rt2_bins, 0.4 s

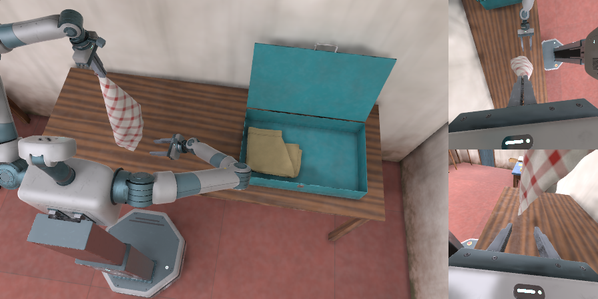R 450 -120 953, 6 89 -45, 100 -6 0, 61. L 497 4 1502, 0 -8 -100, -100 3 0, 4. Base. Camera -274 -590 2601, 42 5 -91, 14 -99 1

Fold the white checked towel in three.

0 127 152 125 123 128 127 134 128 128 128 128 128 128 242 128 128 128
